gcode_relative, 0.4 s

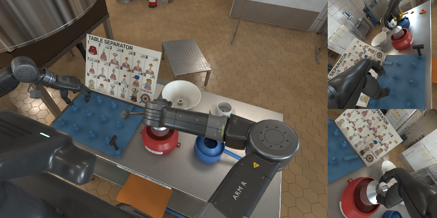R 467 -3 165, 9 -7 -99, 93 35 5, 32, tips 13 24 124, 24 70 125, 6 72 125, -10 43 56, -22 42 51. L 398 333 194, 1 0 -100, -71 70 0, 42, tips 15 -18 125, 23 -75 126, 6 -75 125, -10 -40 66, -22 -39 59. Base. Camera 62 -188 810, 56 23 -79, 39 -92 1

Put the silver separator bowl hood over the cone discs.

T1 G91 G1 X0.4 Y0.1 Z-0.4 A0.0 B0.0 C0.0 S38.5
T1 M100 (thumb) -0.1 -17.0 3.3
T1 M100 (index) 1.4 9.7 1.8
T1 M100 (middle) -0.1 11.1 2.3
T2 G91 G1 X-0.3 Y0.0 Z0.1
